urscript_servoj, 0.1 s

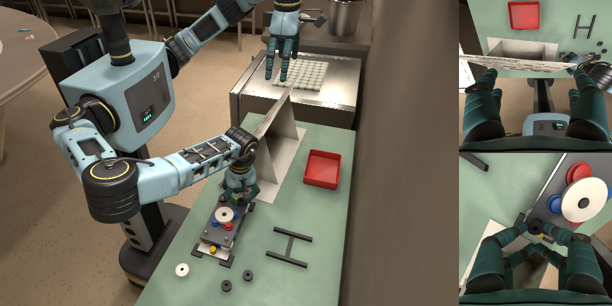R joints 99 37 -107 106 99 -74 -147, 436 -99 69, -5 9 -99, -84 -55 0, 20, tips 19 -18 130, 19 18 131, -19 6 127, -19 -6 127. L joints 126 14 -91 57 -63 115 -41, 492 88 401, 0 0 -100, 0 -100 0, 112, tips 19 66 131, 19 -66 131, -19 -66 131, -19 66 131. Torso joints 655. Base. Camera 637 -611 729, -30 68 -67, 93 37 -5
servoj([1.7363, 0.6497, -1.8632, 1.8477, 1.7309, -1.2943, -2.5715]) # right
rq_move(209) # right
set_thumb([0.019, -0.018, 0.130]) # right
set_index([0.019, 0.018, 0.131]) # right
set_middle([-0.019, 0.006, 0.127]) # right
set_ring([-0.019, -0.006, 0.127]) # right
servoj([2.2046, 0.2440, -1.5888, 0.9933, -1.1015, 2.0055, -0.7216]) # left
rq_move(0) # left
set_thumb([0.019, 0.066, 0.131]) # left
set_index([0.019, -0.066, 0.131]) # left
set_middle([-0.019, -0.066, 0.131]) # left
set_ring([-0.019, 0.066, 0.131]) # left
set_torso([0.655])
set_base([0.000, 0.000, 0.0000])

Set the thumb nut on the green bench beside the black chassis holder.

servoj([1.7368, 0.6496, -1.8635, 1.8486, 1.7314, -1.2948, -2.5742]) # right
rq_move(242) # right
set_thumb([0.019, -0.006, 0.126]) # right
set_index([0.019, -0.001, 0.123]) # right
set_middle([-0.019, -0.001, 0.123]) # right
set_ring([-0.019, 0.001, 0.123]) # right
servoj([2.2048, 0.2447, -1.5885, 0.9947, -1.1012, 2.0054, -0.7209]) # left
